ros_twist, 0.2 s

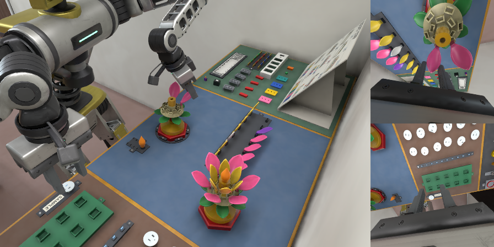R 300 -330 237, 0 0 -100, -21 -98 0, 38. L 357 136 151, 29 32 -90, -72 69 1, 31. Base. Camera 607 -522 633, -28 69 -66, 92 39 1

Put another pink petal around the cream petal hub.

right_twist: {linear: {x: 0.000, y: 0.000, z: 0.000}, angular: {x: 0.00, y: 0.00, z: 0.00}}
right_gripper: {position: 0.038}
left_twist: {linear: {x: 0.002, y: 0.001, z: 0.034}, angular: {x: 0.00, y: 0.00, z: 0.00}}
left_gripper: {position: 0.035}
cmd_vel: {linear: {x: 0.000, y: 0.000}, angular: {z: 0.00}}
